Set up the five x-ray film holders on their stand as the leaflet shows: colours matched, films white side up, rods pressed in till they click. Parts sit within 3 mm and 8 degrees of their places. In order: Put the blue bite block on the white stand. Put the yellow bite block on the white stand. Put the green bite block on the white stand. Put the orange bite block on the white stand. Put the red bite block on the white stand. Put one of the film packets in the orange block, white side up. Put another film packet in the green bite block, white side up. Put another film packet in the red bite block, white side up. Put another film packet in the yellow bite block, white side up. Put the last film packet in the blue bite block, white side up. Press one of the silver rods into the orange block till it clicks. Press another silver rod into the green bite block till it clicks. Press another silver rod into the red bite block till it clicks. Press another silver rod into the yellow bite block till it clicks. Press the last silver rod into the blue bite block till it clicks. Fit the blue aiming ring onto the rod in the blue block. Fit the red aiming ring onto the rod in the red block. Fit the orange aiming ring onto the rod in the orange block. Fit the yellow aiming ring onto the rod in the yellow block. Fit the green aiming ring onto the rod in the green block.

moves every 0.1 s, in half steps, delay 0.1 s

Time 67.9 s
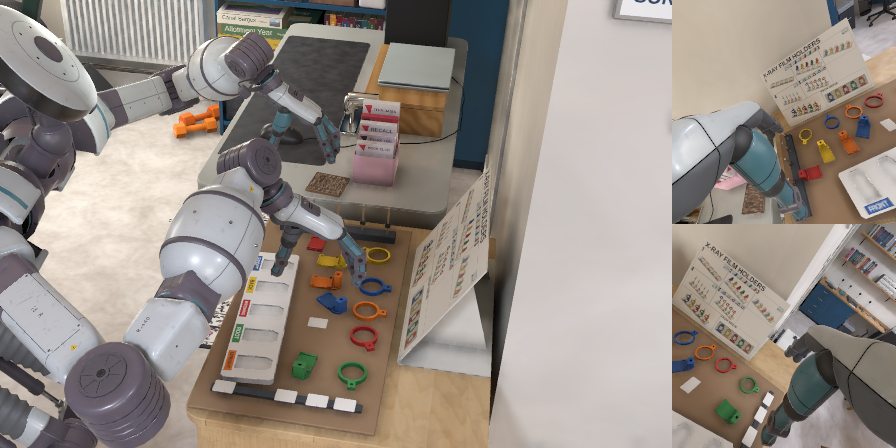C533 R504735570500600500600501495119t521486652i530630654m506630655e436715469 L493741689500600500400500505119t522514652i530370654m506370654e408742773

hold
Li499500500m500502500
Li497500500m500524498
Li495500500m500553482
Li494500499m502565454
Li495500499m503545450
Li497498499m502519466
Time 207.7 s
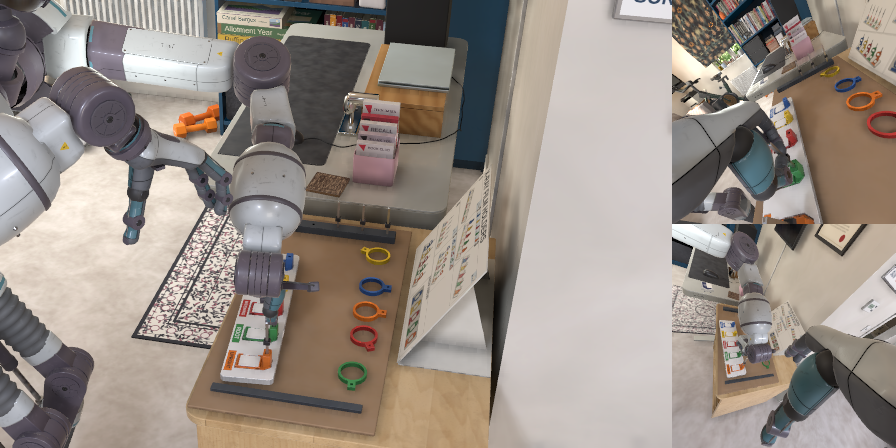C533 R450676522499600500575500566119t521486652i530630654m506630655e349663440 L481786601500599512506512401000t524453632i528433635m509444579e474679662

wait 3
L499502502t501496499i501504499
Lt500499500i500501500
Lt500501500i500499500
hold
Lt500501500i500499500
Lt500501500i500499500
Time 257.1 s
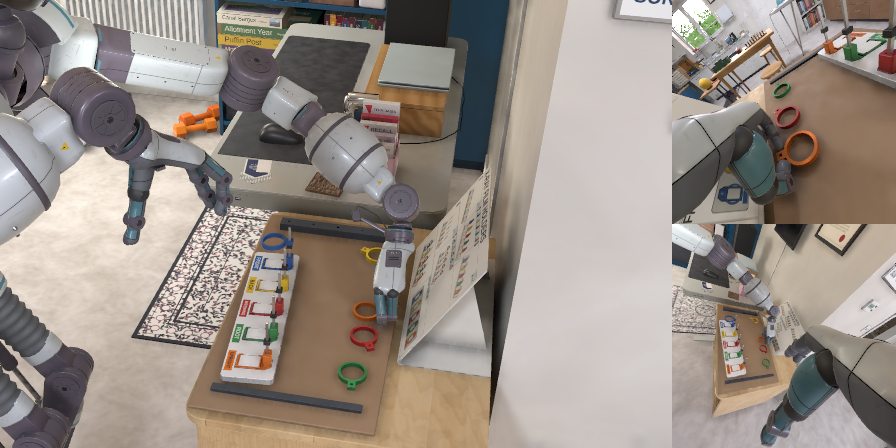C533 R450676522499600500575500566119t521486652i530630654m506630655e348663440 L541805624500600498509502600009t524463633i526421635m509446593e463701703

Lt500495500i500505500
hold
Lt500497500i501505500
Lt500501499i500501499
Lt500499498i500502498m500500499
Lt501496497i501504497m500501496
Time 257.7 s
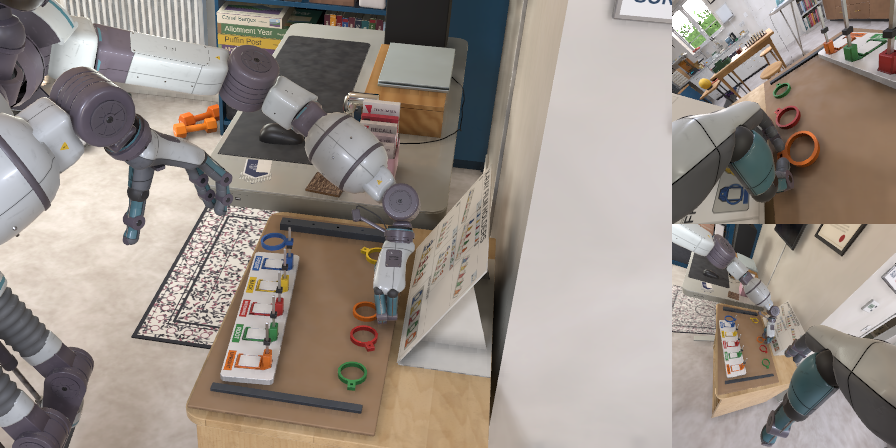C533 R450676522499600500575500566119t521486652i530630654m506630655e348663440 L541805624500600498509502600004t524460633i527426635m509446593e463701703

Lt501495498i501505498
Lt501495498m500500496
Lm500500496
Lt500497499i500503499m500500496
Lt500499500i500502500m500500496
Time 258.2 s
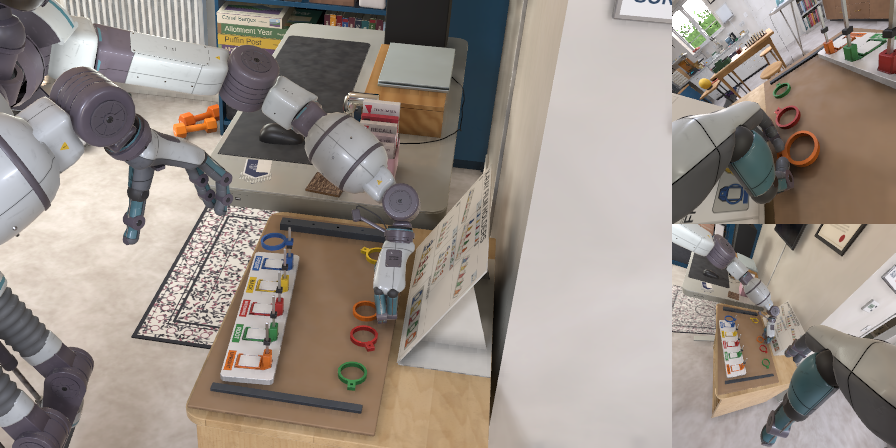C533 R450676522499600500575500566119t521486652i530630654m506630655e348663440 L541805624500600498509502600002t525459632i527427635m509446586e463701703

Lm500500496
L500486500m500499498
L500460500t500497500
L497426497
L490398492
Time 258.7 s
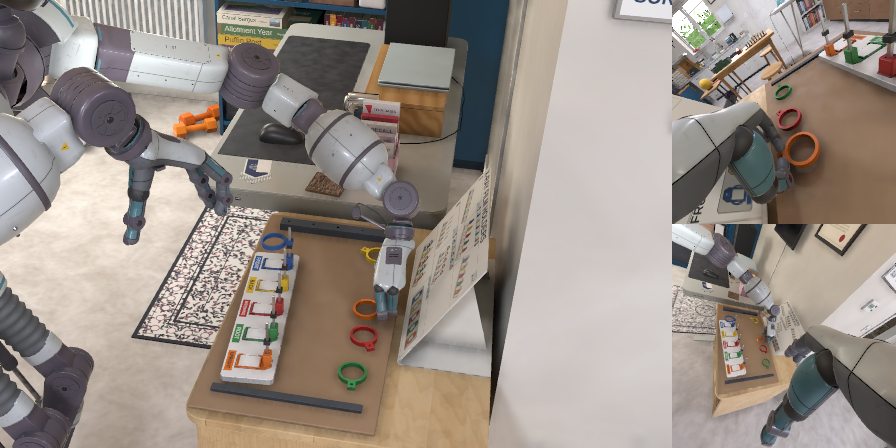C533 R450676522499600500575500566119t521486652i530630654m506630655e348663440 L541800624500600498509502600003t524459633i527427635m509445582e463696707

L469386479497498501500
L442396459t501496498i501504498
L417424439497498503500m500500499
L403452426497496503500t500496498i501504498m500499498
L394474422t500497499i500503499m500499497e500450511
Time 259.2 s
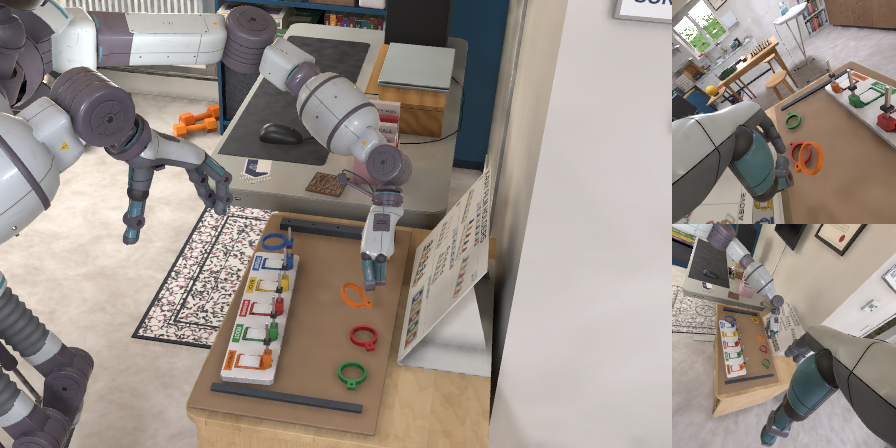C533 R450676522499600500575500566119t521486652i530630654m506630655e348663440 L528776614500600497507503600000t525455632i528430634m509445582e462679717

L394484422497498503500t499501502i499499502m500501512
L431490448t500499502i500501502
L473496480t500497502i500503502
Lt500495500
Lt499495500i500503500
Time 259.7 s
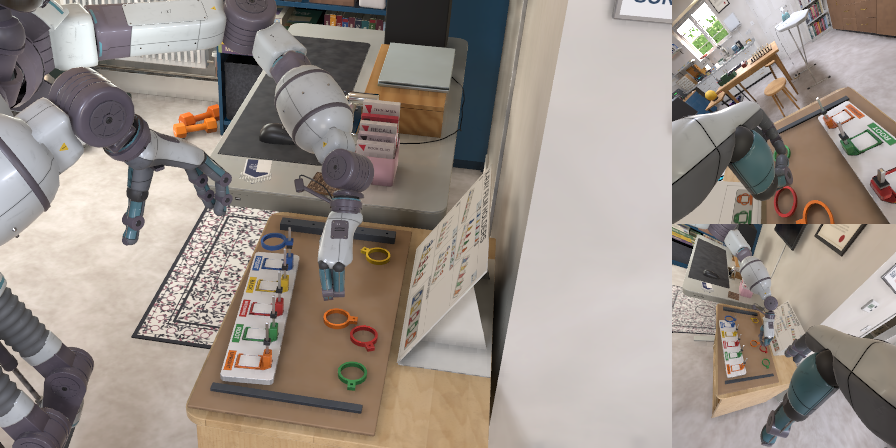C533 R450676521500600501575500566119t521486652i530630654m506630655e349663440 L510772601499600496505505600000t525453633i528433636m509446593e463672716

L500500500500500500500t499500500i500499500
Lt500505500i500495500
Lt500511500i499489499
Lt500513501i498487499
Lt500509500
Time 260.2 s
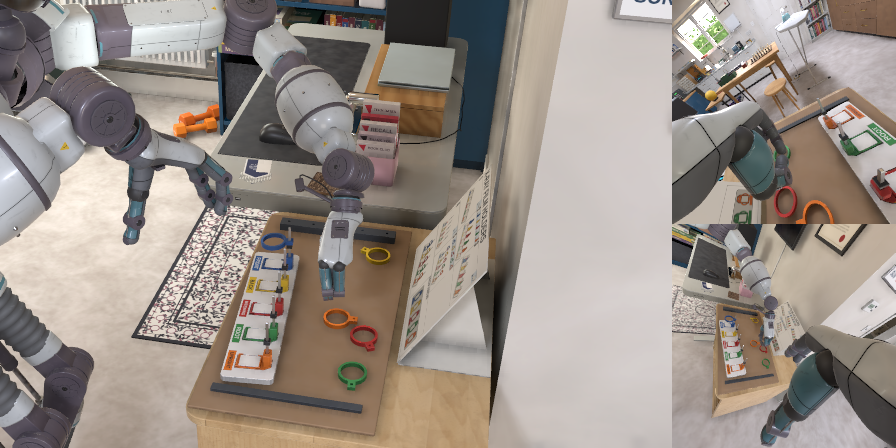C533 R450676521500600500575500566119t521486652i530630654m506630655e349663440 L510772601499600495505505600002t524458634i527425635m509446593e463672716

hold
hold
hold
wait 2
L505492498500504500500
L512486496500512500500
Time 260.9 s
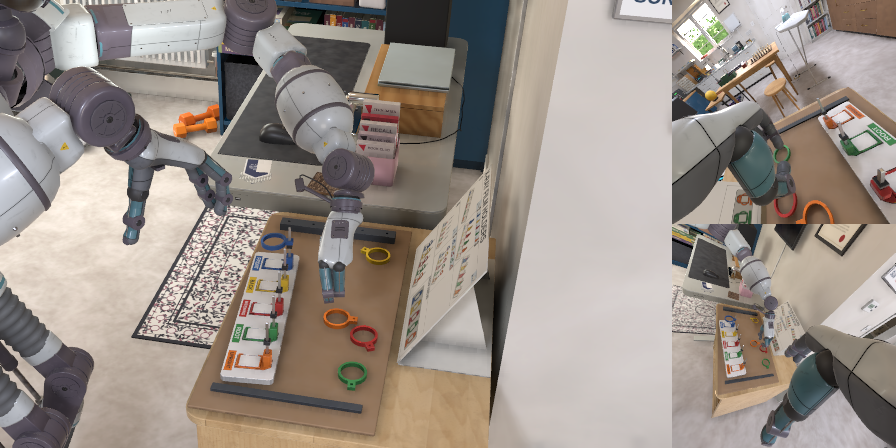C533 R450676522499600500575500566119t521486652i530630654m506630655e349663440 L511772601499600495506505600012t524465634i526419635m509446593e463672716

L515494495500532500500
L517510495500554500500
L517524493502576501500
L520528492502588501500
L519532490502592501500
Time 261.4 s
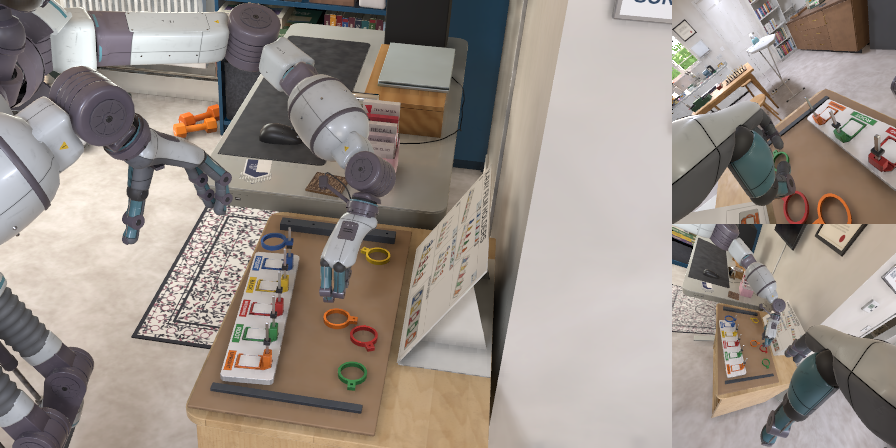C533 R450676522500600500575500566119t521486652i530630654m506630655e349663440 L515773600498600496548505588012t524465634i526419635m509446593e467684702

L519530490502594501500
L517528489503594499500
L516530491504594499500
L516532491504594499500
L516530491505594498500
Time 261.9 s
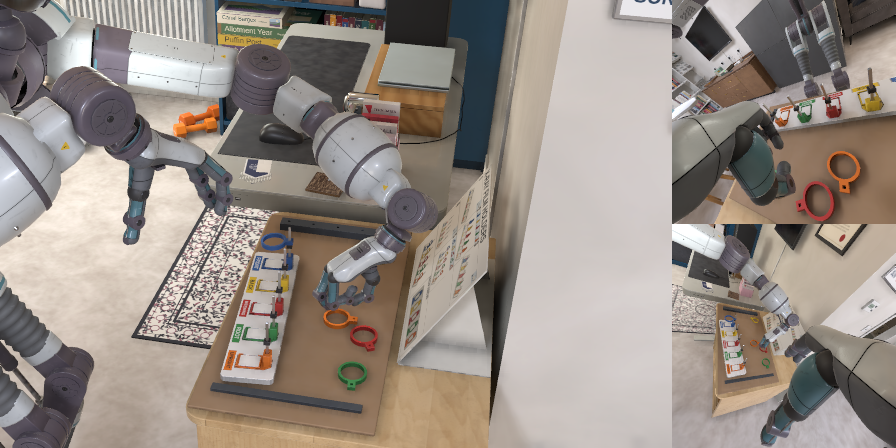C533 R450676522499600500575500566119t521486652i530630654m506630655e349664440 L519781598495600497597505524012t524465634i526419635m509446593e472692666

L516530491505594498500
L518530491505596498500e483516390
L518530491503596497500e481530421
L517530493503594497500e484538456
L515528495503588497500e488530479
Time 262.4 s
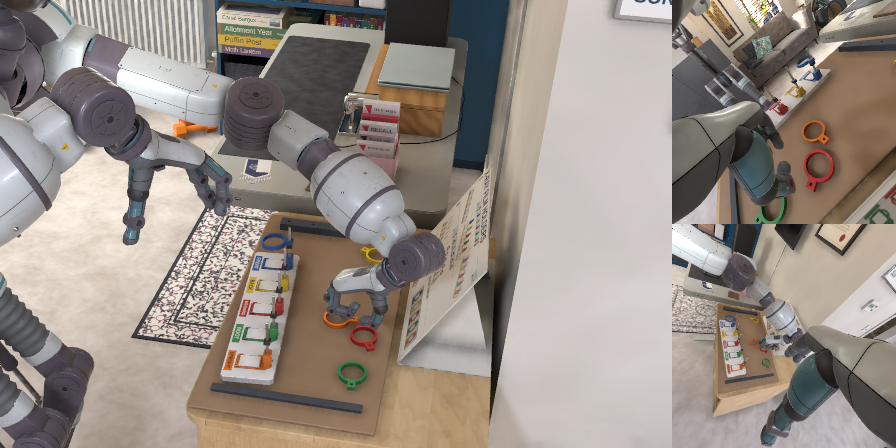C533 R450676521499600500575500566119t521486652i530630654m506630655e349663440 L523789596495600501583504444012t524465634i526419635m509446593e469698644

L513528494503580497500e492526497
L513518494504564495500e497520509
L508516496501546496500e499518515
L505508498501524496500e499510510
hold
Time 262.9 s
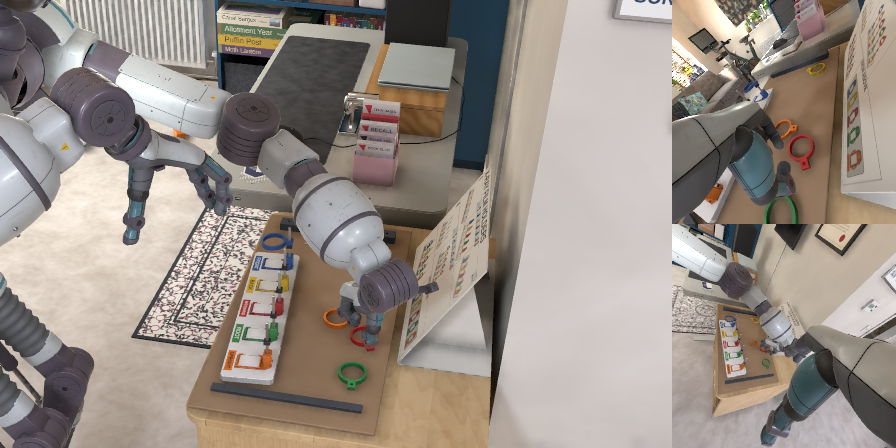C533 R450676522500600500575500566119t521486652i530630654m506630655e349663440 L526794595497600504540504408012t524465634i526419635m509446593e467703645

hold
hold
L511512504
L521526507500502500500
L523540508
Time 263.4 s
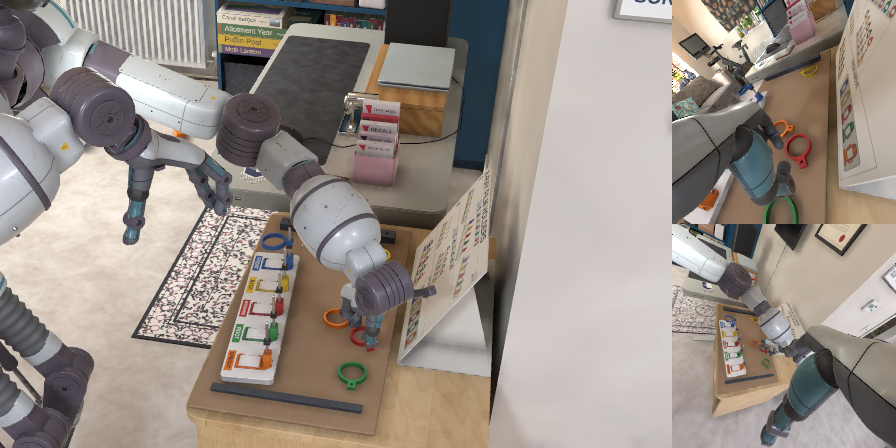C533 R450676522500600500575500566119t521486652i530630654m506630655e349663440 L528796596498600504539505408012t524465634i526419635m509446593e466704643

L520544505501502498500
L511540504
L504528499
L500514500
hold
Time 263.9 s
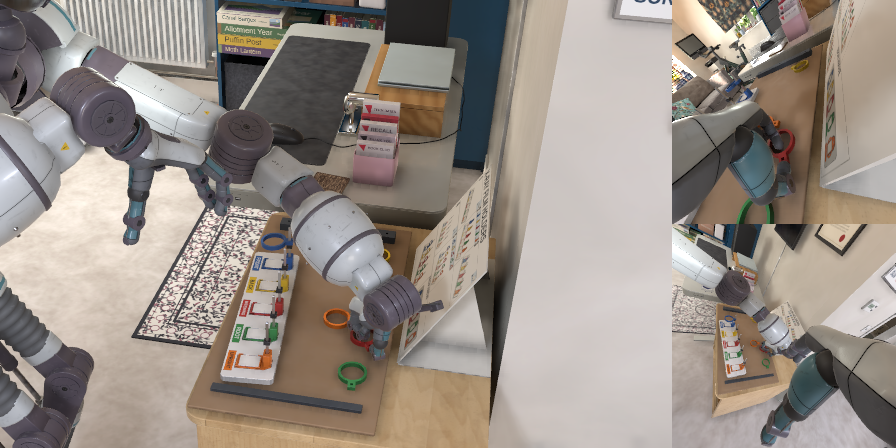C533 R450676522499600500575500566119t521486652i530630654m506630655e349663440 L531805597498600505538505408012t524465634i526419635m509446593e463709636

hold
Lt500497499i500502500
Lt500494499i500505500
Lt500495500
Li500505500
